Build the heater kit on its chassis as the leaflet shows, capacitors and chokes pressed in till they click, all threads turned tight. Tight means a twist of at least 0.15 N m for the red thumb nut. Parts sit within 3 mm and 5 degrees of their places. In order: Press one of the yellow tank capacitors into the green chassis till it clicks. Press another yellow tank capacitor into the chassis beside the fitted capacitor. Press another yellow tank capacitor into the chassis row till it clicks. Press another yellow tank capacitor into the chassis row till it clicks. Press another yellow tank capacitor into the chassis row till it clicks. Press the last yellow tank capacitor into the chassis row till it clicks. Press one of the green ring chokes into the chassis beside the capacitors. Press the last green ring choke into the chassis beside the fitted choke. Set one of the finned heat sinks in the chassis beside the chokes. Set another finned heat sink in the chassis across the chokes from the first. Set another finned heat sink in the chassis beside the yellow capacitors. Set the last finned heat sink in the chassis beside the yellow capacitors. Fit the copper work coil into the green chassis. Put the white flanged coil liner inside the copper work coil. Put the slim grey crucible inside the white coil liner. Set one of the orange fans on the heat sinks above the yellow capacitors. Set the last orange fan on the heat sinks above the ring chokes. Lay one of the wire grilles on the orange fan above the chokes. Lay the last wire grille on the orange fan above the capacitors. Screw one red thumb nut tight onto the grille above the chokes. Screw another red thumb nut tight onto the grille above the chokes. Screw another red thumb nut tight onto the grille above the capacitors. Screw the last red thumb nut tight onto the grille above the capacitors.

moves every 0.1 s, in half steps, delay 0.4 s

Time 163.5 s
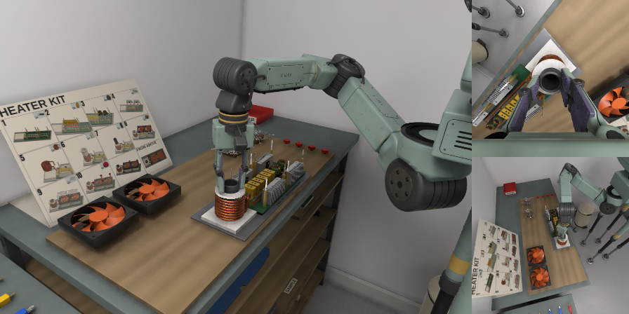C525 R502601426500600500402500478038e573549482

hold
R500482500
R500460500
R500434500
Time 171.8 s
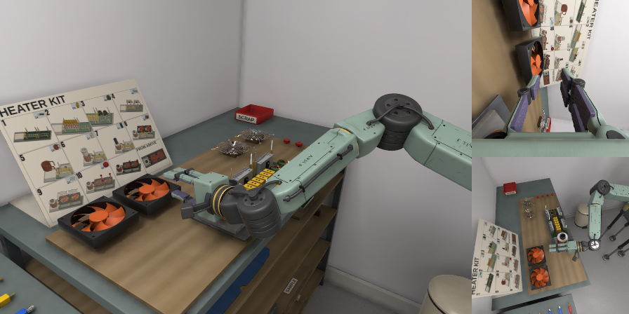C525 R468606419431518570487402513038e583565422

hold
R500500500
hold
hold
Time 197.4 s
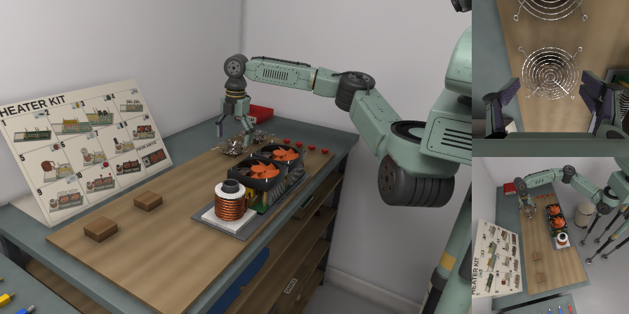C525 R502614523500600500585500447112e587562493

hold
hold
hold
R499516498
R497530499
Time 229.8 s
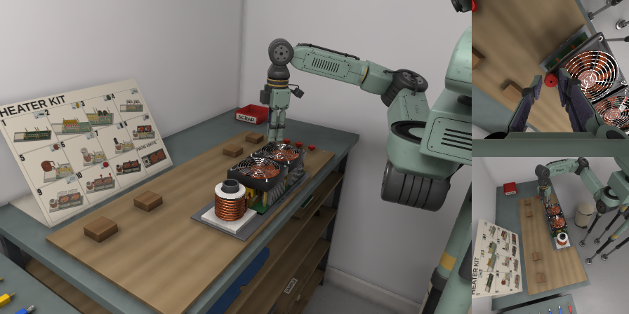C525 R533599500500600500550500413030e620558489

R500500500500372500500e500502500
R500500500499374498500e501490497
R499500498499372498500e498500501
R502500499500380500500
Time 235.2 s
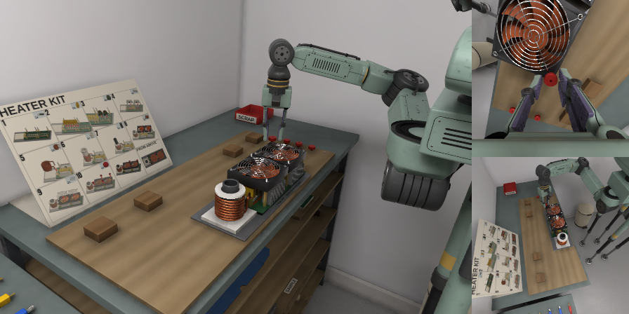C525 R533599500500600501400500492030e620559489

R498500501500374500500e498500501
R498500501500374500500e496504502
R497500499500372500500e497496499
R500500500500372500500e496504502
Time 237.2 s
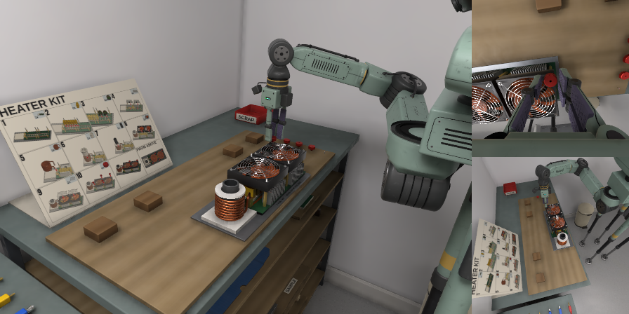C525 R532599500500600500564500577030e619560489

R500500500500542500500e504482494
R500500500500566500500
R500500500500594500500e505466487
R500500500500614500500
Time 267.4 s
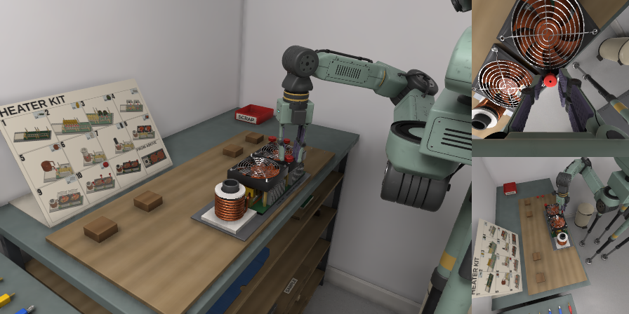C525 R541599464500600500593500536030e626558487

hold
R500500500500494500500
hold
hold
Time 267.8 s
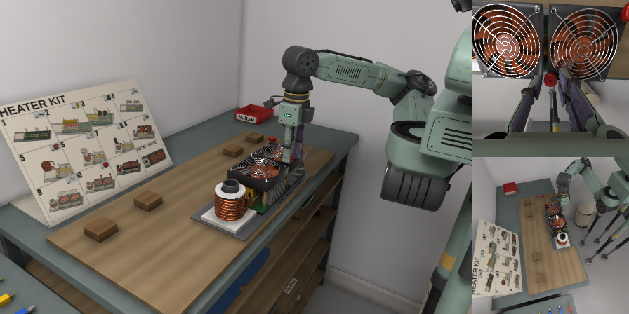C525 R541598463500600500535500594030e624561488

R500500500500510500483
R500500500500520500500e505484493
R500500500500542500500
R500500500500566500500e515460481
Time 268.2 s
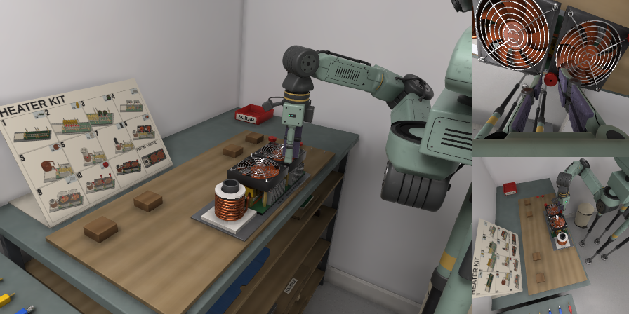C525 R541598463500600500529500596030e624562488

R500500500500596500500e520444473
R500500500500616500500e520432464
R501500502500626500500e511460477
R501500502500628500500e502492495
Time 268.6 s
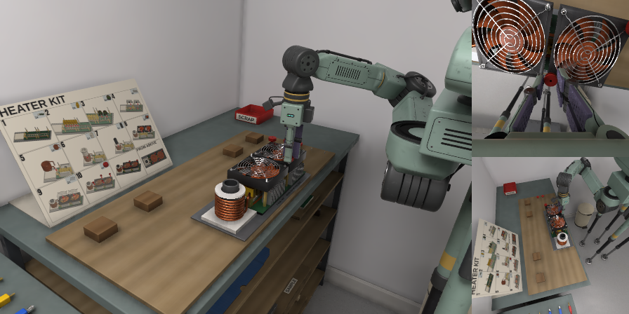C525 R541598463500600500548500588023e626557486

R501500502500624500500e498502501
R501500502500624500500e500500500
R501500502500626500500e501496497
R501500502500626500500e500500500
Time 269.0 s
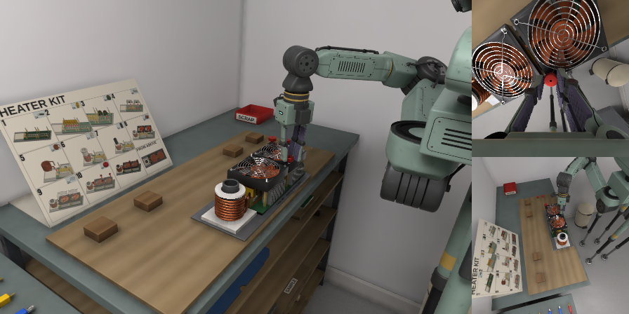C525 R541599463500600500597500525022e629549482

R503500501500626500500e499506503
R503500501500626500500e502500499
R503500501500628500500e502500499
R503500501500626500500e502500499
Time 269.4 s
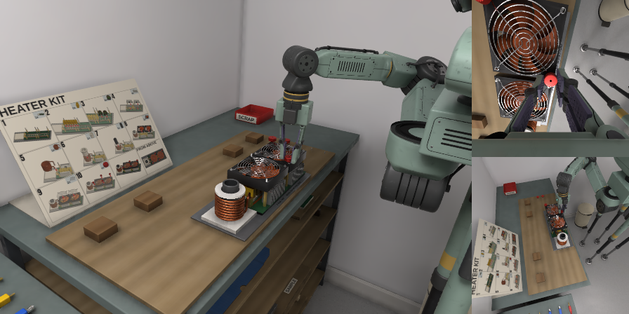C525 R541599463500600500580500440022e629548482

R504500500500626500500e501506502
R504500500500628500500e503496496
R504500498500626500500e503496496
R504500498499626498500e501496497
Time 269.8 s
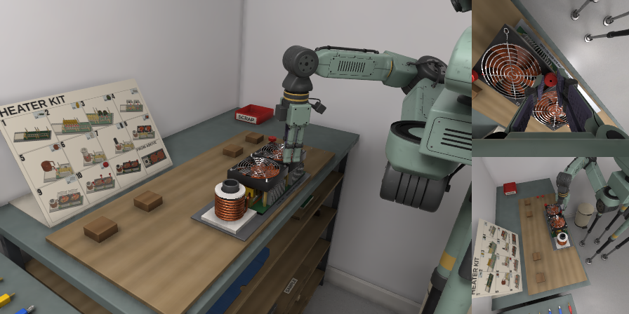C525 R541599464500600500505500400022e629549482

R504500498499628498500e500500500
R504500498500626500500e499506503
R502500499500624500500e498508505
R502500499500626500500e500498500
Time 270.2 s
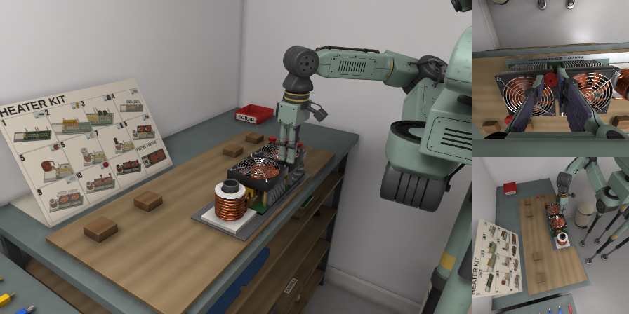C525 R541599464500600500425500434022e629548481

R501498497500628500500e502498499
R501498497500618500500e502492495
R502498499500578500500e501498497
R502498499500530500500
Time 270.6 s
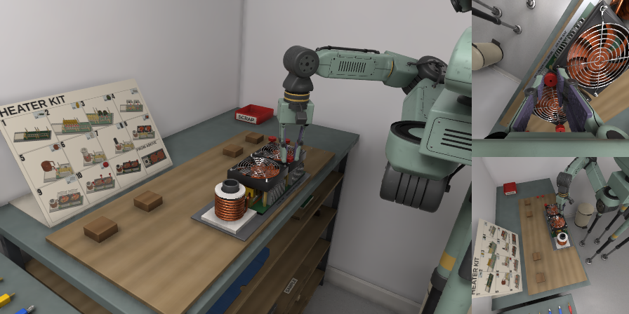C525 R541599464500600500402500517022e629548481

hold
hold
R502500499500492500510
R502500499500480500508
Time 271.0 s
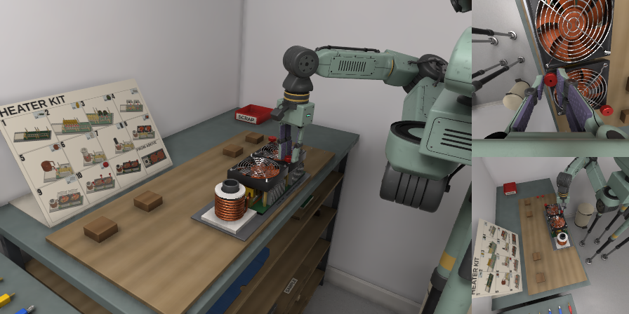C525 R541599463500600500434500575022e629548481

R500500500500456500500
R500500500500432500500
R498500501500404500500e483552528
R501502502500386500500e487540520
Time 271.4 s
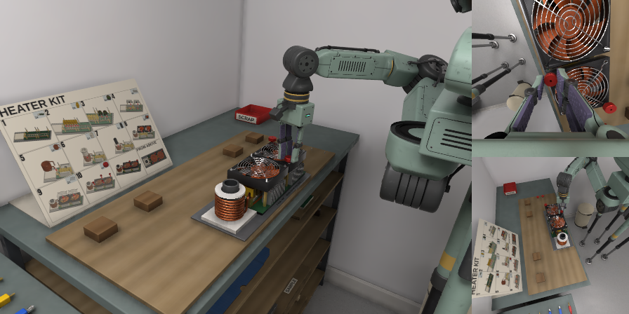C525 R541599463500600500432500574025e629549481

R500502500500374500500e491528513
R501500502500372500500e495510504
R500498500499372498500e497494499
R498500501499374498500e501490497
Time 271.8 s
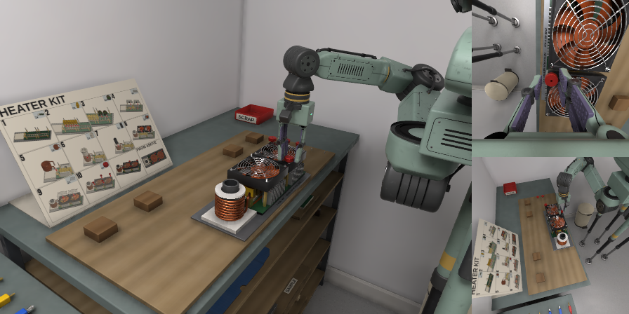C525 R541599463500600500404500529030e627557486

R498500501500372500500e498502501
R498500501500372500500e499504503
R500500500500372500500e501494497
R500500500500372500500e503492496
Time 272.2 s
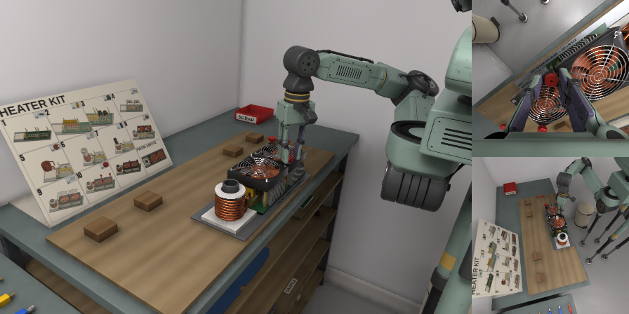C525 R541599464500600500418500443030e626558486

R500500500500372500500e499504503
R498500501500374500500e499504503
R497500499500372500500e499494498
R499500498500374500500e503492496
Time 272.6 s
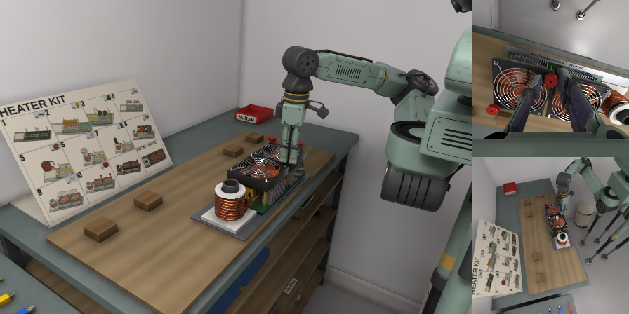C525 R541599464500600500493500400030e626558486

R500500500500374500500e498502501
R500500500500374500500e499506503
R500500500500372500500e500500500
R501500497500372500500e498502501
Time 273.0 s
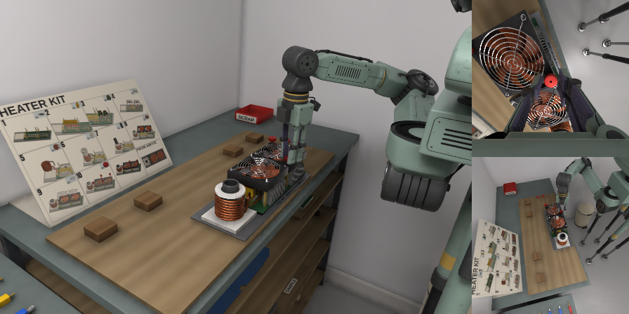C525 R541599464500600500574500432030e626557486

R501500497500374500500e500502500
R499500498500372500500e502498499
R500500500500372500500e503494496
R502500499500382500500e497508504
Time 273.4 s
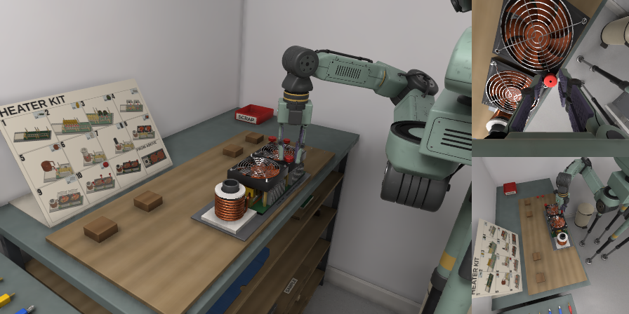C525 R541599464500600500599500514030e626558487

R502500499500422500500
R500500500
hold
hold
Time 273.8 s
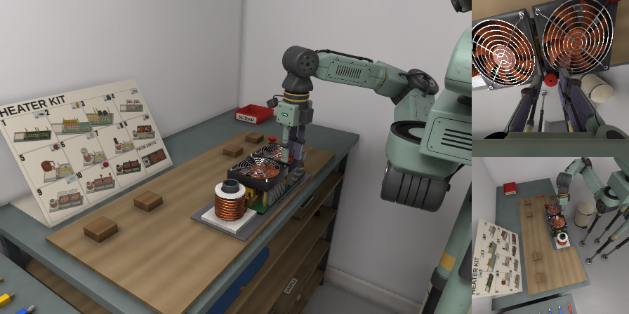C525 R541599463500600500551500586030e626559487

R500500500500508500483
R500500500500520500500e503484492
R500500500500542500500
R500500500500568500500e513460480
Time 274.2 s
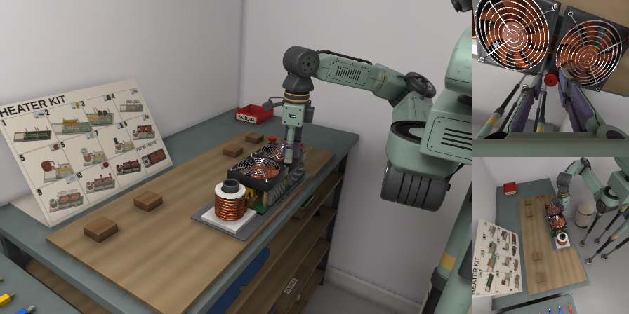C525 R541599463500600500529500596030e625560488

R500500500500594500500e517444472
R498500501500614500500e513452476
R498500501500622500500e507470483
R498500501500626500500e504490494
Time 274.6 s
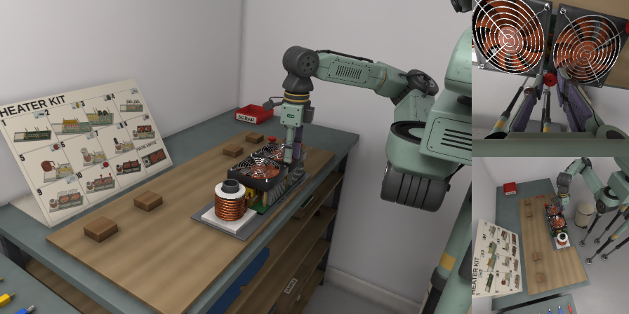C525 R541599463500600500549500587023e627556485

R499500503500626500500e500502500
R499500503500628500500e499504503
R501500502500626500500e499504503
R501498502500628500500e502498499
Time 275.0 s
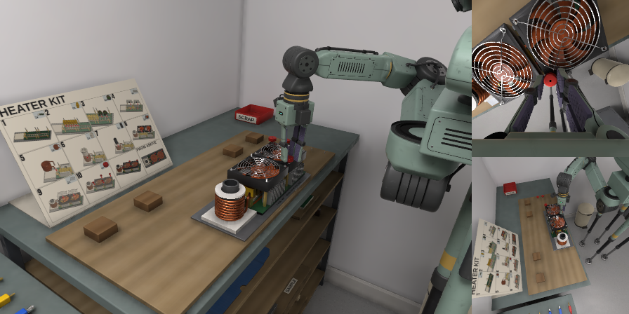C525 R541599463500600500596500527022e629548481

R501498502500624500500e502498499
R502498504500628500500e501504502
R504498503500626500500e502502499
R504498503502626499500e502500499
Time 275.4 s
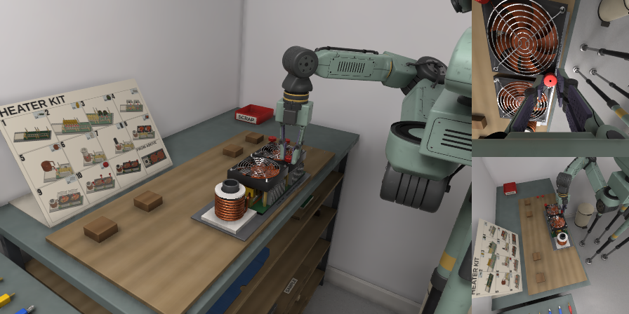C525 R541599463500600500581500441022e629549482

R503498501502626499500e501496497
R504498500502626499500e500500500
R504498500500628500500e503496496
R504498500500626500500e503496496
